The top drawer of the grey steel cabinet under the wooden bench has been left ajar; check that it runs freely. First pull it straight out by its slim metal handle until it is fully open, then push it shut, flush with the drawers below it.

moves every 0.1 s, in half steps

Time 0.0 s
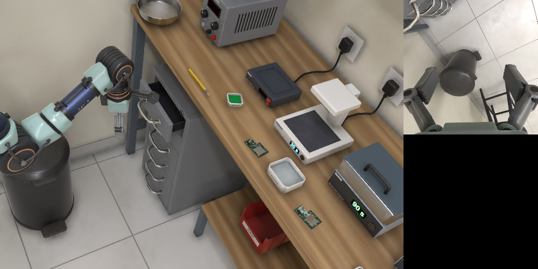C549 R488749466509599509501509400096e430718411

R500500500500500500460
R500500504504504498460
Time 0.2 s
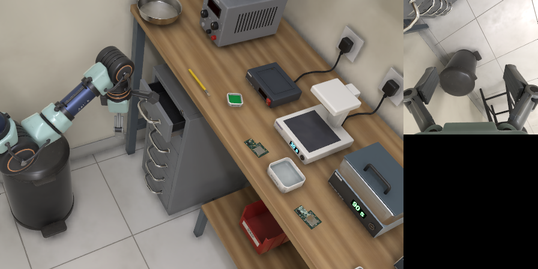C549 R488749466510599510501510400094e430718411

R497502512508508497460
R495504522515516494460
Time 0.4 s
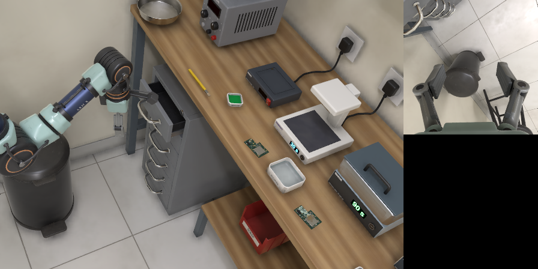C549 R487750468511599513498513401071e429718410

R494508532519522490460
R491510539523526489470
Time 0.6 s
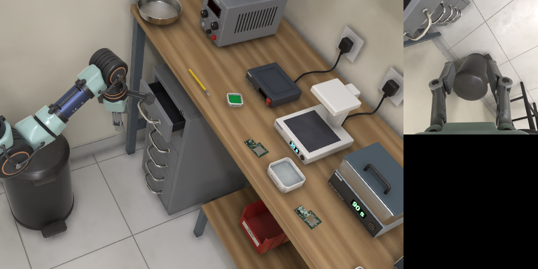C549 R487751472516597519490521403042e427718409

R491510543526526487500
R491510545526526487500
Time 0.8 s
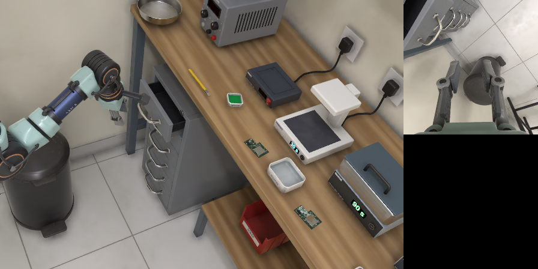C549 R486752476523594525482530406034e425719407

R492510547525526489500
R492512549527526489500
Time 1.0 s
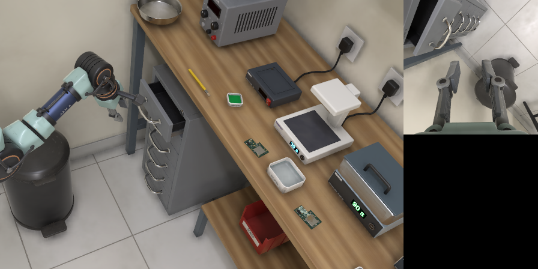C549 R485753481529591531474539411034e422719405

R494512550528526487500
R494514548526528487500
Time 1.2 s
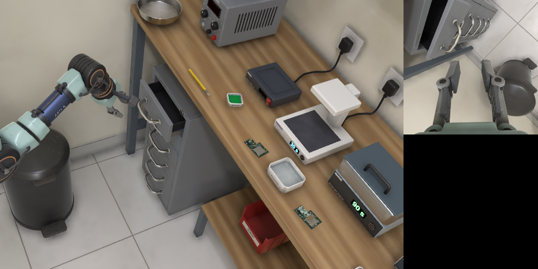C549 R484754485534587535469546417034e421720404

R496512548526526487500
R498512548526526487500
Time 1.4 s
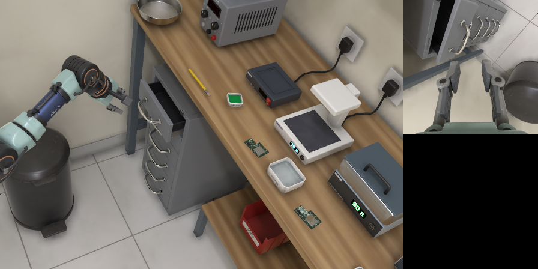C549 R484755491544581540463556426034e420720404

R499514546526526487500
R501514542526526487500
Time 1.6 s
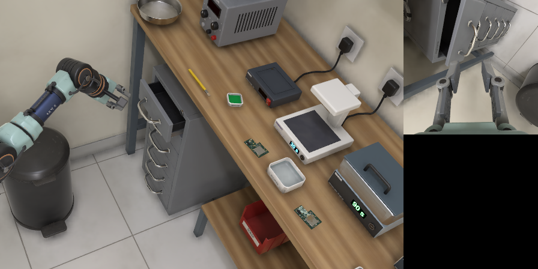C549 R484756495549577541460562433034e419720404

R503514541528526487500
R506514539528528487500
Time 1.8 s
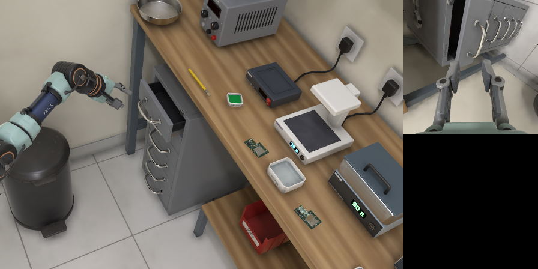C549 R485758500558569544456572446034e419720405

R510514535525526489500
R515514530525526489500
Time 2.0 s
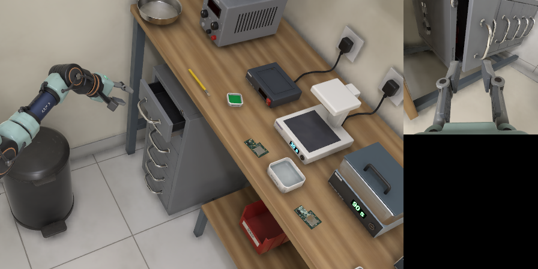C549 R486760504565562544454578457034e419720407

R517516524526526487500
R514512518521522488500
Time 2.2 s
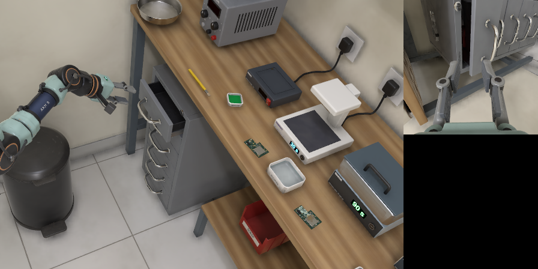C549 R488762506572555542455583468034e420719409

R511508513515514494500
R505504507508506497500
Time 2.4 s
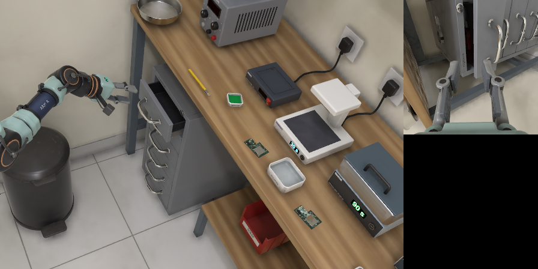C549 R488762507574552542455585474034e420719411

hold
R500500498
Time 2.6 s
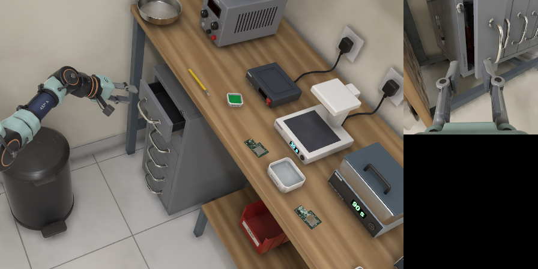C549 R488762507575551542455586475034e420719412

hold
hold
hold
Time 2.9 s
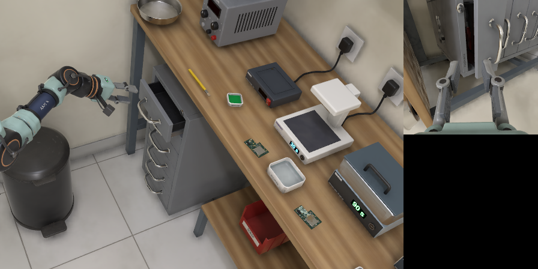C549 R489762507575551542455586475034e420719411

R500502500
R500510500e500510502
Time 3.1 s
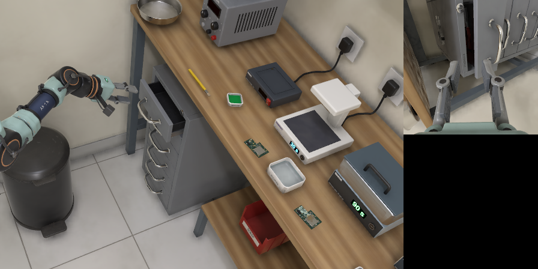C549 R489762507575551542455586475034e420719411

R500526500e500526500
R500542500e500540500
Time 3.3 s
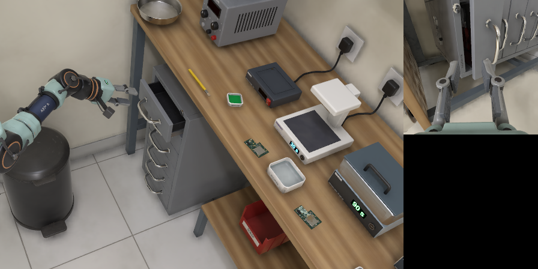C549 R489766507575552542455586475034e420721412

R500552500e500544502
R500554500e502544502
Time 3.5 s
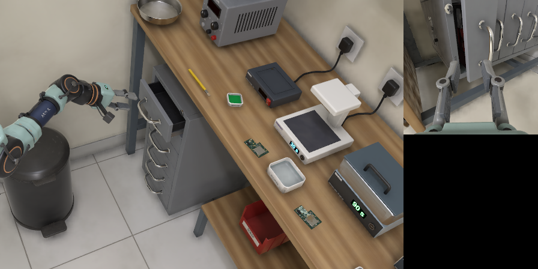C549 R489772507575551542455586475034e420725412

R500548500e500544502
R500542500e500544500
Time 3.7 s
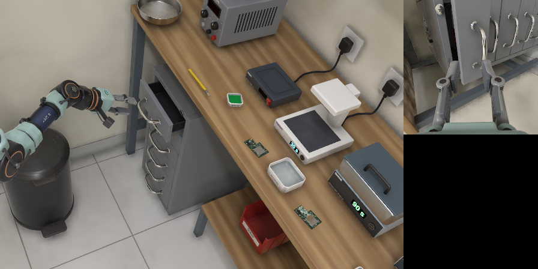C549 R489776507575551542455586475034e420730412

R500542500e500544500
R500544500e500544500
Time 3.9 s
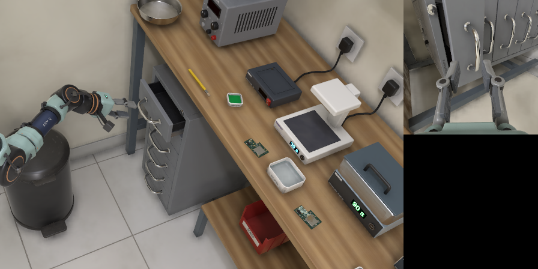C549 R489781507575551542455586475034e420735412

R500536500e500544498
R500520500e498534498
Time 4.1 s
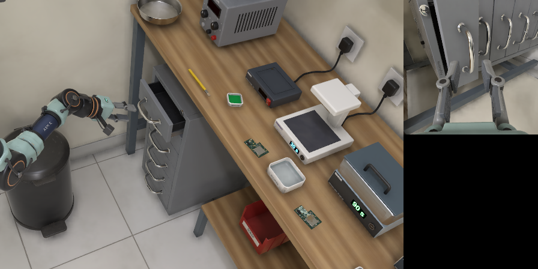C549 R489785507575551542455586475034e420739412

hold
R500498500
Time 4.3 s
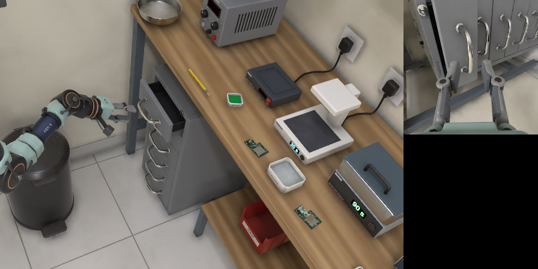C549 R489785507575551542455586475034e420742411

hold
hold
R502504502500502500500
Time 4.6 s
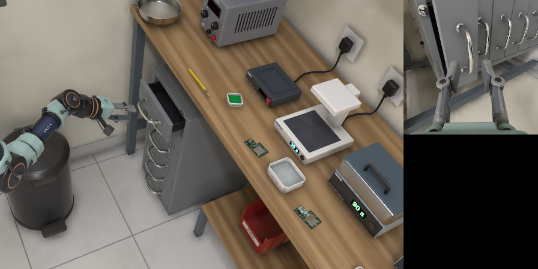C549 R489785507575552542455586475034e420741411

R516514518
R532526536
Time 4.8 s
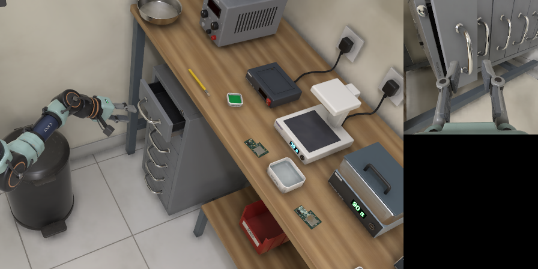C549 R489785507575551542455586475034e421741413

R543532543
R540530537
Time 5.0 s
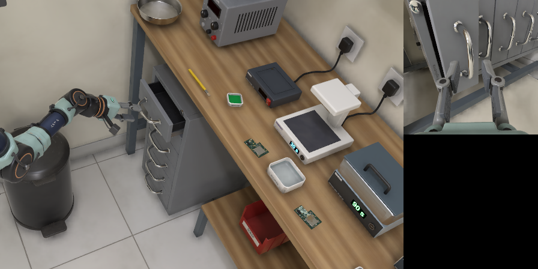C549 R494789513575551541455586475034e424739420

R533526526
R526520519
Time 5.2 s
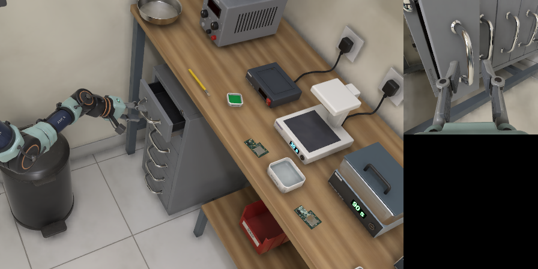C549 R498792516575551541455586475034e427737425

R519514512
R513508508
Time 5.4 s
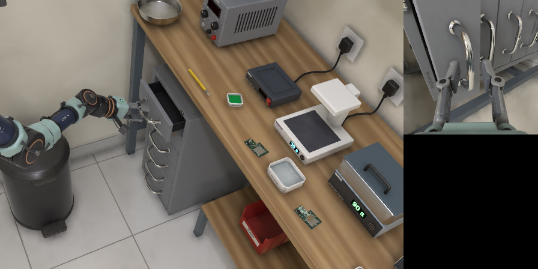C549 R500794517575551541455586475034e428736428

R506504503
hold
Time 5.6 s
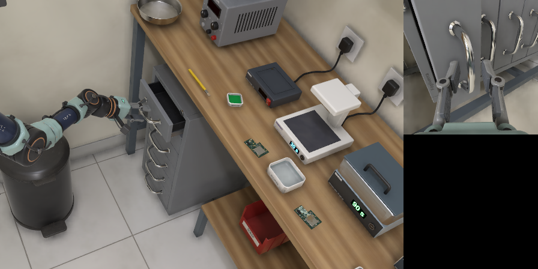C549 R501794518575551541455586475034e429735429

hold
R498500500500500500466
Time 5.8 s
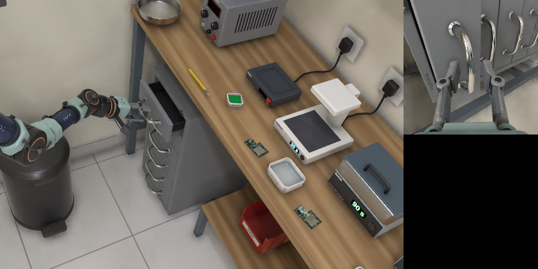C549 R501794518575551542455586475034e429735429

hold
hold
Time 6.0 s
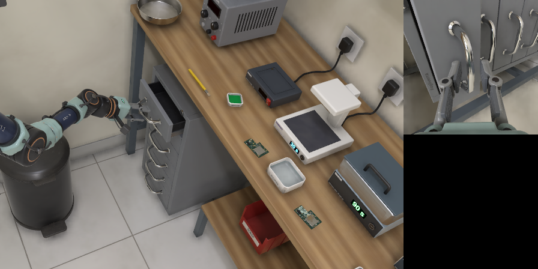C549 R501794518575551541455586475029e429735429

hold
hold
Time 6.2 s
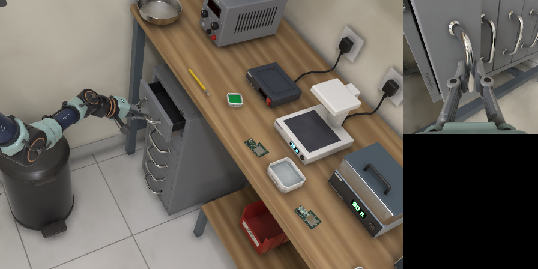C549 R501794518575551542455586475011e429735429

hold
hold
hold
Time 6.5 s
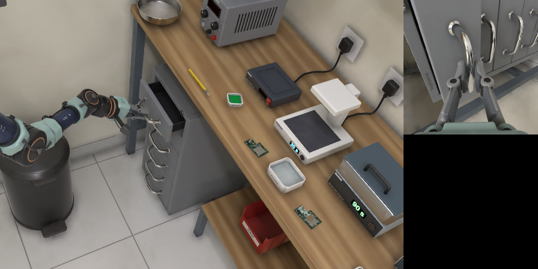C549 R501794518575551542455586475011e429735429

R483502490
R464502480
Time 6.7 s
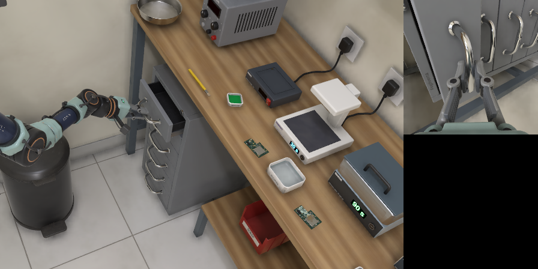C549 R500794518575551542455586475011e428736428

R438502465
R423502457
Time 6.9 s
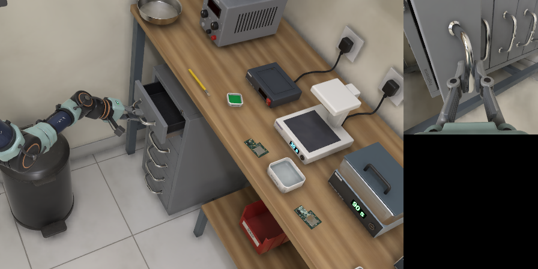C549 R495794514575551541455586476011e425738423

R409502449498500502500
R406502447498500504500
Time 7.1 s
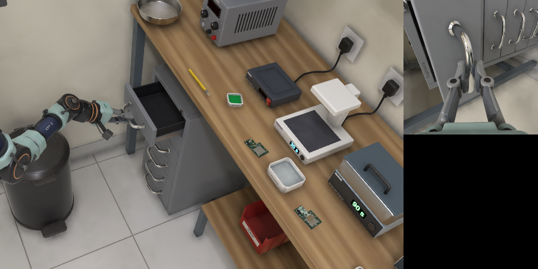C549 R485794509575551541455586476011e420740415

R404502446497500506500
R403502448497500506500
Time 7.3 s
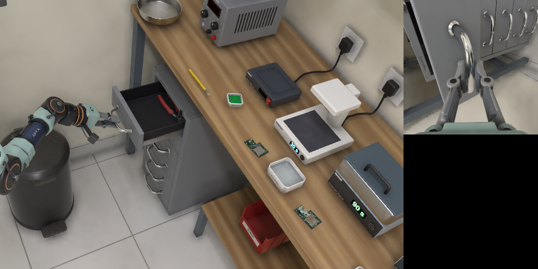C549 R475794504575553541454585475011e417742408

R403502448497498508500
R405502449497498508500
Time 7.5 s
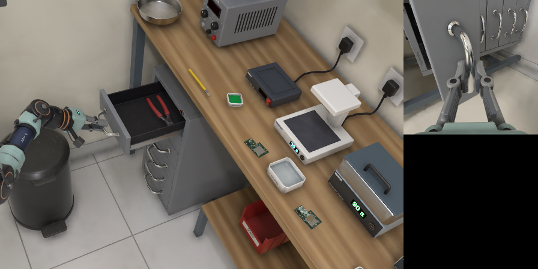C549 R465794498574554540452584474011e415743401

R413502454497500506500
R424502461498500504500
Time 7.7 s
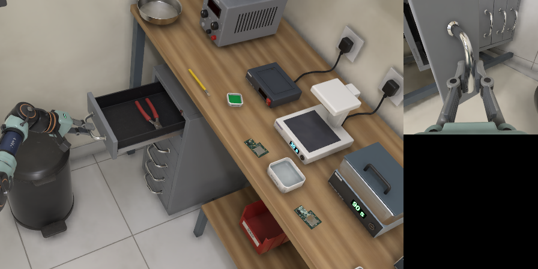C549 R456794493573556540451583473011e415743395

R439502469498500504500
R452502476
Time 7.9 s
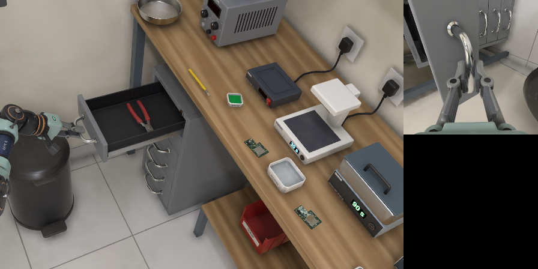C549 R450794489573556539451583473011e415743392

R466502484498498504500
R475502489
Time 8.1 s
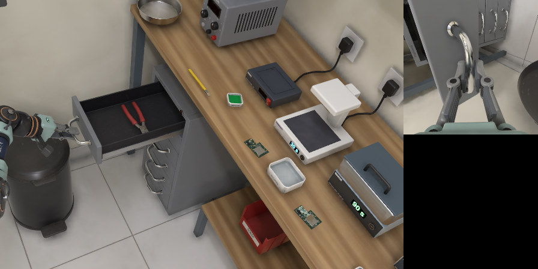C549 R446794487572557539450582473011e415743391

R483502494500500504500
R486502496
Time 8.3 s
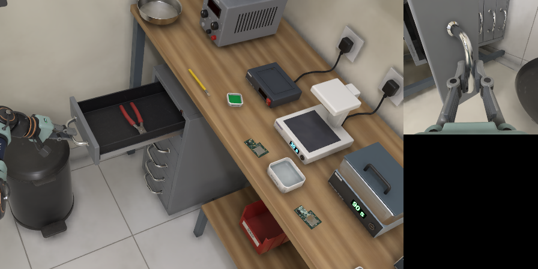C549 R445794487572557539450582472011e416743390

R486502496
hold
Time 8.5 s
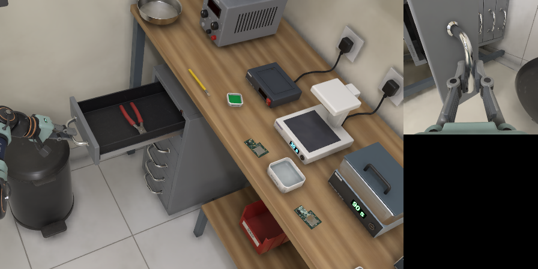C549 R445794487572557539450582472011e416743390

hold
R507502507
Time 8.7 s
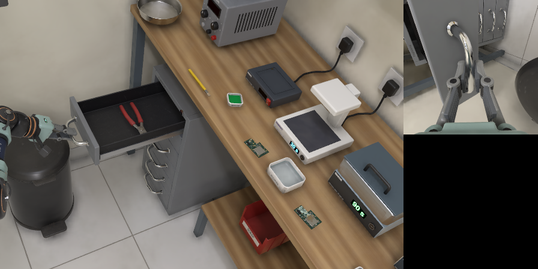C549 R445794487572557539450582472011e416743390

R530502520500500500500
R562502537502500498500
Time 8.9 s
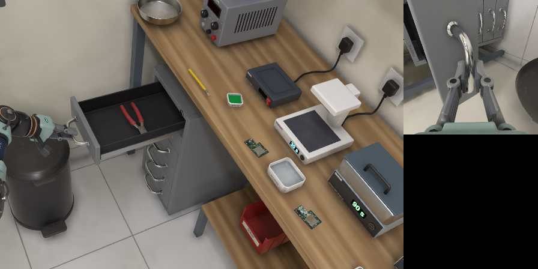C549 R447794487572558539450582472011e415743391

R586502552502500496500
R598502558502500496500
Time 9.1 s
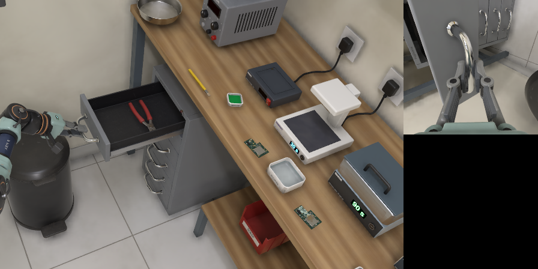C549 R456794492572557540450582472011e415743395

R596502556502500496500
R598502556505502495500
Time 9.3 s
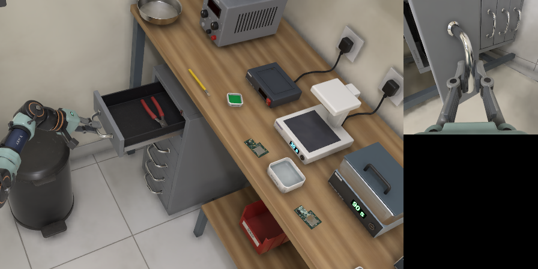C549 R466794498573556540452583473011e415743401

R600502558505502495500
R604502558503502494500
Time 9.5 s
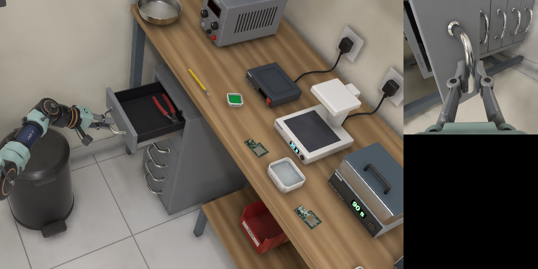C549 R476794504574553541453585474011e417742408

R602502558502502496500
R600502556
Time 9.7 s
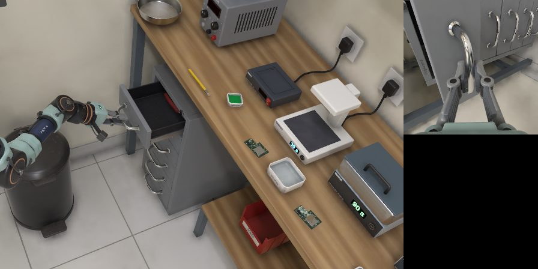C549 R486794510575552541455585475011e421740416

R598502556
R589502549
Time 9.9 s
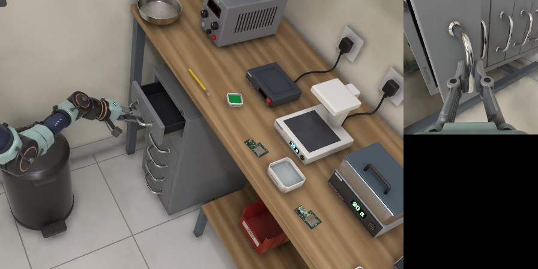C549 R497794515575552542455586475011e426737425

R577502543
R563502534
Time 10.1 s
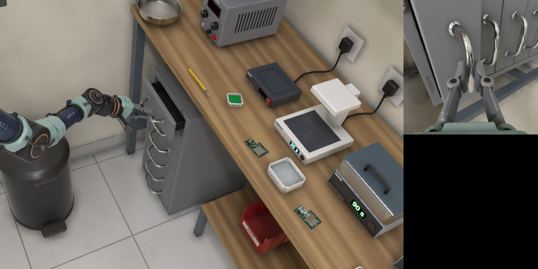C549 R505794520575552542455586475011e432733433

R549502526
R536502518
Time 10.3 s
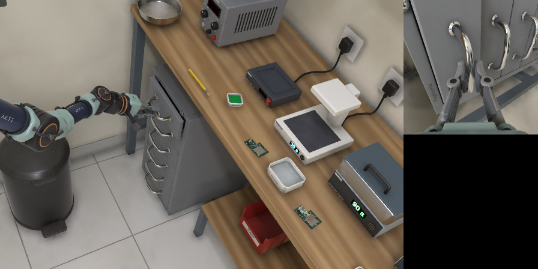C549 R511794523575552542455586475011e436729438

R525502513
R513502506500500500500
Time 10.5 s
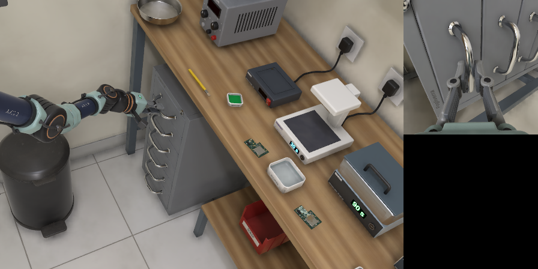C549 R514794525575552541455586475011e439726442

R506500503
hold
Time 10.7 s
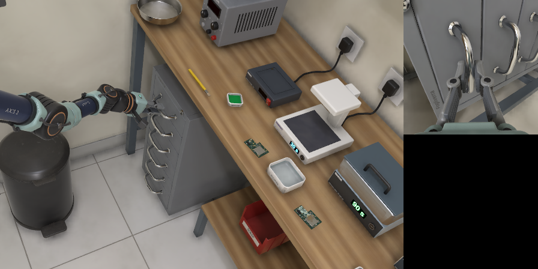C549 R514794525575551541455586475011e440725443

hold
R506500503500500500513
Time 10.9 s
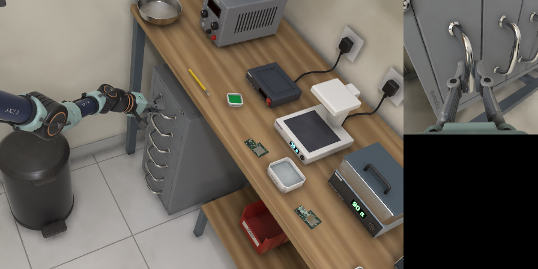C549 R514794525575551541455586475011e440725443

hold
hold
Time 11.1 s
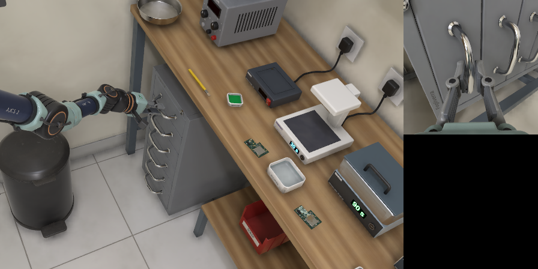C549 R515794525575551541455586475017e440724444

hold
R498500498500500500508
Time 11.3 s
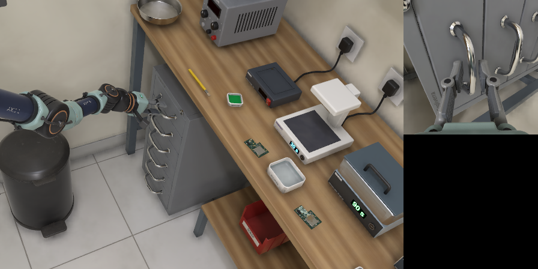C549 R515794526575551541455586475024e440724444

R489494493
R475486487500500500515
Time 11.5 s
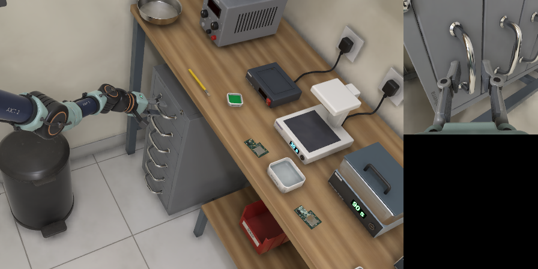C549 R514793525575551541455586475032e439726442

R458476477
R445466469500500500533
